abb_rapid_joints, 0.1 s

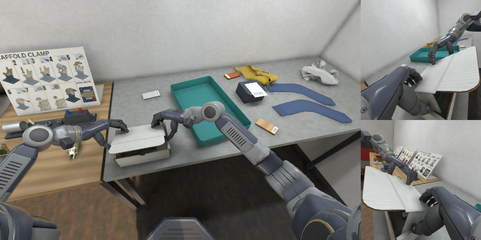R joints 27 44 -66 87 75 -55 -8, 470 79 102, -21 48 -85, 61 74 27, 65, tips 14 7 124, 21 86 125, 4 88 125, -13 84 122, -27 83 109. L joints 92 59 -94 99 107 -54 -29, 435 242 101, 0 -52 -85, -86 44 -26, 67, tips 16 -7 124, 21 -87 125, 4 -89 125, -13 -88 122, -27 -89 109. Torso joints 557. Base. Head 0 50. Camera 108 1 614, 64 0 -77, 0 -100 0
T_ROB_R: MoveAbsJ [26.8,43.9,-65.9,86.7,75.1,-55.3,-8.5], vmax, fine, tool0;
T_ROB_R: g_MoveTo 64.8;
T_ROB_R: Set_thumb [14.2,7.1,124.4];
T_ROB_R: Set_index [20.8,86.1,125.4];
T_ROB_R: Set_middle [4.3,87.8,125.1];
T_ROB_R: Set_ring [-12.7,83.9,121.5];
T_ROB_R: Set_little [-27.3,82.9,109.2];
T_ROB_L: MoveAbsJ [92.3,59.0,-93.9,99.3,107.0,-54.0,-29.2], vmax, fine, tool0;
T_ROB_L: g_MoveTo 66.5;
T_ROB_L: Set_thumb [15.8,-6.5,124.4];
T_ROB_L: Set_index [20.5,-86.8,125.1];
T_ROB_L: Set_middle [4.3,-89.4,125.3];
T_ROB_L: Set_ring [-12.7,-88.1,121.6];
T_ROB_L: Set_little [-27.3,-88.5,109.4];
Set_torso [557.2];
Set_base [0.0,0.0,0.0];
Set_head [-0.1,50.3];

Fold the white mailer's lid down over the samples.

T_ROB_R: MoveAbsJ [26.6,44.4,-65.7,86.2,75.3,-55.9,-8.2], vmax, fine, tool0;
T_ROB_R: g_MoveTo 66.6;
T_ROB_R: Set_thumb [15.2,5.1,124.4];
T_ROB_R: Set_index [20.7,88.1,125.4];
T_ROB_R: Set_ring [-12.6,86.9,121.5];
T_ROB_R: Set_little [-27.3,86.4,109.2];
T_ROB_L: MoveAbsJ [92.1,59.0,-94.0,99.2,106.8,-54.0,-29.1], vmax, fine, tool0;
T_ROB_L: g_MoveTo 63.3;
T_ROB_L: Set_thumb [15.0,-7.4,124.4];
T_ROB_L: Set_index [20.5,-85.8,126.1];
T_ROB_L: Set_middle [3.5,-86.2,125.3];
T_ROB_L: Set_ring [-12.7,-88.3,121.4];
T_ROB_L: Set_little [-27.7,-90.1,109.4];
Set_base [0.2,0.0,0.0];
